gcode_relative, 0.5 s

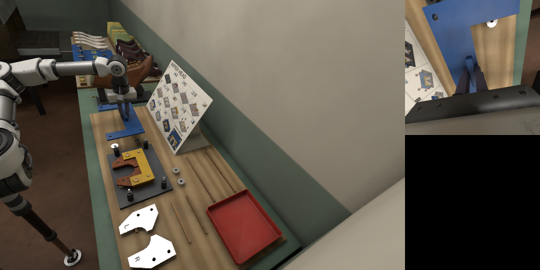R 562 312 116, 0 0 -100, -99 -11 0, 14. Base. Camera 533 -443 649, 39 65 -65, 91 -40 15

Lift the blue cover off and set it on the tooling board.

G91 G1 X-8.4 Y58.7 Z-56.6 A0.0 B0.0 C0.0 S0.0
